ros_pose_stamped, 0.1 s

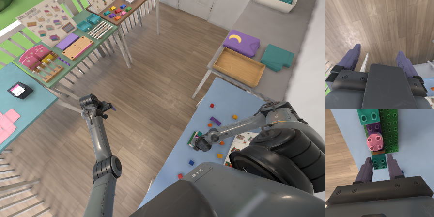R 84 -240 849, 0 0 -100, -91 -42 0, 39. L 607 188 979, 0 0 -100, 0 -100 0, 94. Base. Camera 205 -28 1731, 27 -17 -95, -53 -85 0
right_pose: {position: {x: 0.0836, y: -0.2401, z: 0.8487}, orientation: {x: -0.841, y: 0.540, z: 0.000, w: 0.000}}
right_gripper: {position: 0.0385}
left_pose: {position: {x: 0.6069, y: 0.1881, z: 0.9794}, orientation: {x: 1.000, y: 0.000, z: 0.000, w: 0.000}}
left_gripper: {position: 0.0940}
base: {forward: 0.0000, left: 0.0000, turn_left: 0.000}

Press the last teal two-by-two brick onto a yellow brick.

right_pose: {position: {x: 0.0834, y: -0.2402, z: 0.8487}, orientation: {x: -0.841, y: 0.540, z: 0.000, w: 0.000}}
right_gripper: {position: 0.0446}
left_pose: {position: {x: 0.6068, y: 0.1882, z: 0.9795}, orientation: {x: 1.000, y: 0.000, z: 0.000, w: 0.000}}
base: {forward: -0.0001, left: 0.0000, turn_left: 0.000}
